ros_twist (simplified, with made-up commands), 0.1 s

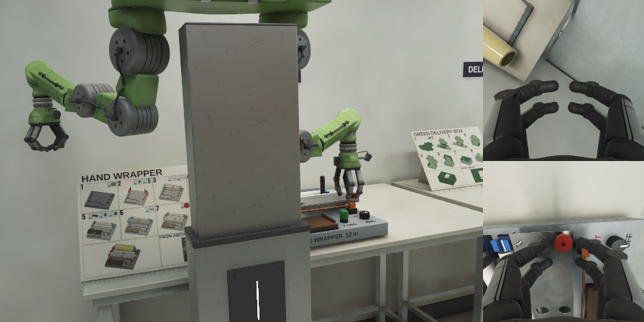R 228 -497 112, 0 -1 -100, -100 4 0, 39, tips 18 -28 147, 18 27 147, -18 27 147, -18 -27 147. L 497 492 311, 0 0 -100, -57 82 0, 14, tips 18 15 131, 18 -15 131, -18 -15 130, -18 15 131. Base. Camera -980 281 462, 94 -30 -15, -31 -95 -4

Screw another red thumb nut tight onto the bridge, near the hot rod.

right_twist: {linear: {x: -0.033, y: -0.012, z: -0.005}, angular: {x: 0.02, y: 0.01, z: 1.90}}
right_gripper: {position: 0.040}
right_thumb: {thumb_x: 0.000, thumb_y: 0.000, thumb_z: 0.000}
right_index: {index_x: 0.000, index_y: 0.000, index_z: 0.000}
right_middle: {middle_x: 0.000, middle_y: 0.000, middle_z: 0.000}
right_ring: {ring_x: 0.000, ring_y: 0.000, ring_z: 0.000}
left_twist: {linear: {x: 0.000, y: 0.000, z: 0.000}, angular: {x: 0.00, y: 0.00, z: 0.00}}
left_gripper: {position: 0.014}
left_thumb: {thumb_x: 0.000, thumb_y: 0.000, thumb_z: 0.000}
left_index: {index_x: 0.000, index_y: 0.000, index_z: 0.000}
left_middle: {middle_x: 0.000, middle_y: 0.000, middle_z: 0.000}
left_ring: {ring_x: 0.000, ring_y: 0.000, ring_z: 0.000}
cmd_vel: {linear: {x: 0.000, y: 0.000}, angular: {z: 0.00}}
